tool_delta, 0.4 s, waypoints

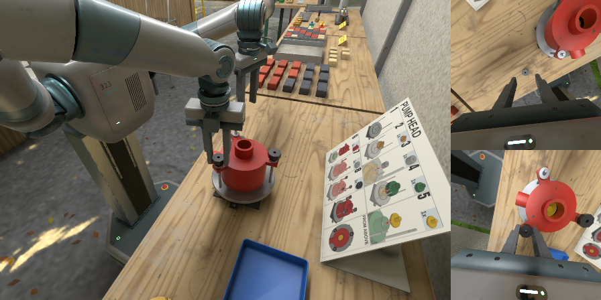R -28 415 430, 0 100 0, 98 0 -21, 32. L 64 388 678, 0 100 0, -69 0 -73, 51. Base. Camera 586, -2 67 75, 100 2 0

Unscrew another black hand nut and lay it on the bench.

R500499500500500412468 L500500500 B500500500
